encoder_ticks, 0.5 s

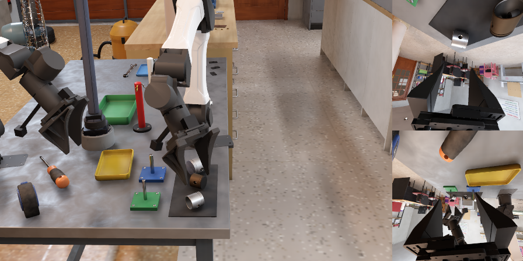R joints 62 -23 134 27 90 -18, 214 -40 960, 32 60 -74, -95 24 -22, 75. L joints 21 -9 126 31 122 38, 378 250 940, 60 33 -73, -45 89 3, 58. Camera 1232 154 1475, -89 10 -44, 13 99 -4
2756,1786,3567,2354,3076,1838,75,2285,1945,3485,2406,3432,2481,58

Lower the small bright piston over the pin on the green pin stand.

2756,1786,3567,2354,3076,1838,75,2289,1950,3490,2396,3435,2468,58
